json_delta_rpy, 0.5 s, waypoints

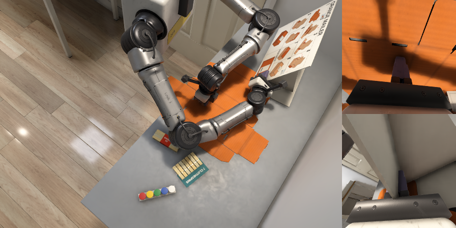R 498 43 929, -5 99 -12, 86 -2 -51, 3. L 315 -179 875, 1 2 -100, 21 98 2, 0. Base. Camera 428 -807 1893, -18 44 -88, 88 47 6

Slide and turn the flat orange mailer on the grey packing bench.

{"right": {"position": {"x": 5.1, "y": 16.9, "z": -1.7}, "rotation": {"roll": -1.1, "pitch": -0.5, "yaw": 0.3}, "grip": 0.00}, "left": {"position": {"x": -7.7, "y": -2.5, "z": -17.0}, "rotation": {"roll": -1.4, "pitch": 0.5, "yaw": 0.1}}}
